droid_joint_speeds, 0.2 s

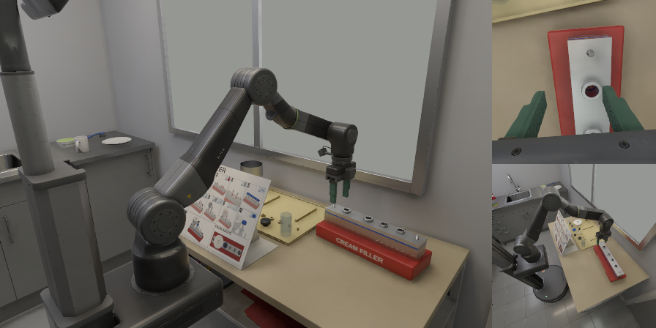R joints 7 53 58 0 69 -95, 683 -148 172, 1 -1 -100, 100 -5 1, 63. Torso joints 545. Base. Camera -298 -728 665, 65 70 -32, 73 -69 -2

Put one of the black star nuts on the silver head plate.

[-0.38, -0.17, 0.32, -0.01, -0.15, 0.35, 0.46, 0.000, 0.000, 0.000, 0.00]
